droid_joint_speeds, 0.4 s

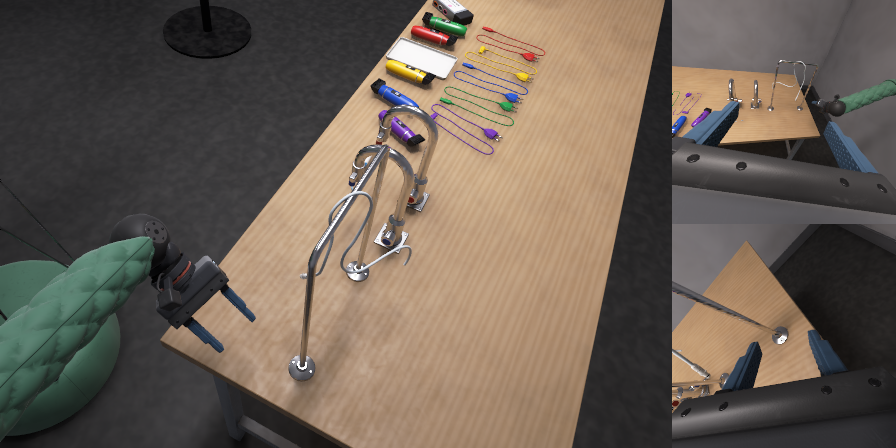R joints 117 74 -135 133 -147 86 -41, 642 -482 157, 56 -52 -65, -82 -44 -35, 60. L joints 66 42 -17 133 -94 81 22, 579 135 598, 51 -78 -38, -84 -54 -2, 110. Torso joints 618. Camera 645 -868 967, 22 56 -80, 96 -25 9

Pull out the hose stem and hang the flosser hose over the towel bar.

[-0.22, 0.48, 0.27, 0.09, -0.23, -0.33, -0.37, 0.45, -0.01, 0.01, 0.01, -0.01, 0.00, 0.00, -0.01, 0.00, 0.000]
